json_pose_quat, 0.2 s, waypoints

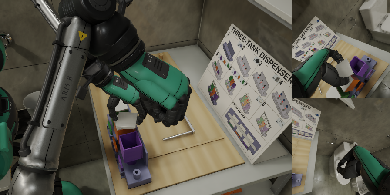R 420 -352 402, 0 0 -100, 81 -59 0, 0, tips 15 39 123, 17 51 125, 7 44 68, -10 41 61, -22 40 55. L 422 -148 197, 0 1 -100, -88 48 0, 51, tips 15 -12 125, 24 -78 125, 7 -78 126, -10 -43 56, -22 -42 50. Base. Camera 268 -615 729, 30 67 -68, 91 -41 0
{"right": {"position": [0.420, -0.352, 0.402], "rotation": [0.002, -0.891, -0.453, 0.000], "gripper": 0.000, "thumb": [0.015, 0.039, 0.123], "index": [0.017, 0.051, 0.125], "middle": [0.007, 0.044, 0.068], "ring": [-0.010, 0.041, 0.061], "little": [-0.022, 0.040, 0.055]}, "left": {"position": [0.422, -0.148, 0.197], "rotation": [0.004, -0.511, 0.859, 0.001], "gripper": 0.051, "thumb": [0.015, -0.012, 0.125], "index": [0.024, -0.078, 0.125], "middle": [0.007, -0.078, 0.126], "ring": [-0.010, -0.043, 0.056], "little": [-0.022, -0.042, 0.050]}, "base": [0.000, 0.000, 0.000]}

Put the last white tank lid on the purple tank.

{"right": {"thumb": [0.016, 0.041, 0.122], "index": [0.017, 0.049, 0.125], "middle": [0.007, 0.044, 0.069], "little": [-0.021, 0.040, 0.055]}, "left": {"position": [0.416, -0.173, 0.193], "rotation": [0.005, -0.625, 0.780, 0.001], "gripper": 0.036, "thumb": [0.016, -0.024, 0.124], "index": [0.023, -0.072, 0.125], "middle": [0.007, -0.072, 0.124], "ring": [-0.010, -0.043, 0.055], "little": [-0.021, -0.041, 0.051]}}
